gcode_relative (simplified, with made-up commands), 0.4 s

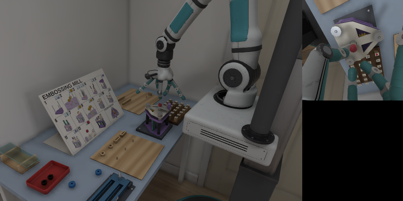R 405 -51 219, 0 0 -100, 36 -93 0, 30, tips 0 -23 147, 112 -36 130, 13 19 147, -14 18 147, -113 -36 129. Base. Camera -65 792 686, 47 -75 -46, -83 -55 5

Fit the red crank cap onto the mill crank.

G91 G1 X-22.4 Y3.1 Z78.6 A0.0 B0.0 C0.0 S60.4
M100 (thumb) 0.0 -13.8 0.0
M100 (index) 1.4 -0.6 -1.8
M100 (middle) 8.2 11.0 0.0
M100 (ring) -8.3 10.7 -0.1
